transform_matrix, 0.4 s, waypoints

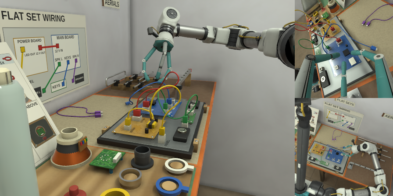R 576 -158 858, -2 65 -76, 47 -66 -58, 33, tips 0 -20 199, 27 16 200, -15 9 199. Base. Camera 315 671 1042, 32 -90 -29, -94 -34 1
matrix: 0.881 0.473 -0.025 0.576 0.375 -0.664 0.647 -0.158 0.290 -0.579 -0.762 0.858; gripper: 0.033; thumb: 0.000 -0.020 0.199; index: 0.027 0.016 0.200; middle: -0.015 0.009 0.199
base: 0.000 0.000 0.000

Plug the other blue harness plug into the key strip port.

matrix: 0.752 0.654 -0.079 0.660 0.655 -0.729 0.198 -0.152 0.072 -0.200 -0.977 0.832; thumb: 0.000 -0.021 0.199; index: 0.027 0.015 0.200; middle: -0.015 0.009 0.200
base: 0.000 0.000 -0.001
